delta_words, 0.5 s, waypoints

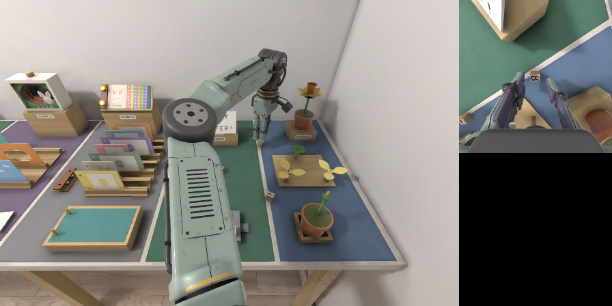R 120 454 631, 0 100 0, 56 0 83, 40. Base. Camera 513, 0 66 75, 100 0 0

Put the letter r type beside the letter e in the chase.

R down 27 cw 2 close 22 B500500500
